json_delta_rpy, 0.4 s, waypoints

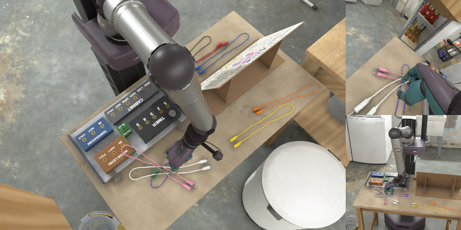R 456 -103 38, 0 0 -100, -2 -100 0, 10, tips 15 29 124, 15 65 125, 6 43 74, -10 40 66, -22 39 59. Base. Camera 677 -249 1149, -33 21 -92, 63 77 -5

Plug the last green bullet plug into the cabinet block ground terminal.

{"arm": {"position": {"x": 0.0, "y": -0.1, "z": 39.5}, "rotation": {"roll": 0.0, "pitch": 0.1, "yaw": 0.0}, "thumb": {"thumb_x": -0.1, "thumb_y": 0.0, "thumb_z": 0.0}, "index": {"index_x": -0.2, "index_y": -0.1, "index_z": 0.0}, "middle": {"middle_x": -0.1, "middle_y": 0.1, "middle_z": 0.2}, "ring": {"ring_x": -0.1, "ring_y": 0.1, "ring_z": -0.8}, "little": {"little_x": 0.6, "little_y": 0.2, "little_z": -0.2}}, "base": {"forward": 0.1, "left": -0.1, "turn_left": 0.0}}
